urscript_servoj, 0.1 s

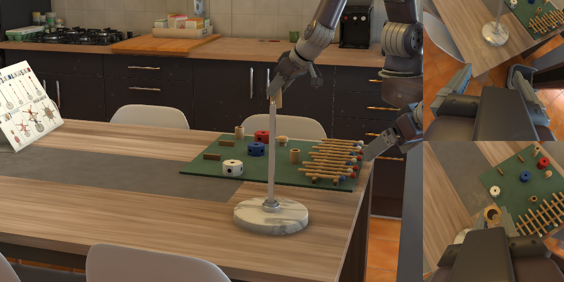R joints -4 15 24 113 111 -43 -48, 427 -302 1055, 18 -62 -76, -94 -34 6, 33. L joints 28 40 30 59 -136 -78 47, 515 260 1041, 8 -74 -67, -100 -9 -1, 94. Torso joints 768. Base. Camera 1432 1230 1445, -44 -85 -29, -89 46 -1
servoj([-0.0748, 0.2548, 0.4216, 1.9692, 1.9369, -0.7453, -0.8418]) # right
rq_move(167) # right
servoj([0.4934, 0.6985, 0.5203, 1.0297, -2.3659, -1.3688, 0.8135]) # left
rq_move(0) # left
set_torso([0.768])
set_base([0.000, 0.000, 0.0000])

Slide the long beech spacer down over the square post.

servoj([-0.1724, 0.2224, 0.3459, 1.9642, 1.9589, -0.7147, -1.0181]) # right
rq_move(193) # right
set_base([0.000, 0.000, 0.0004])
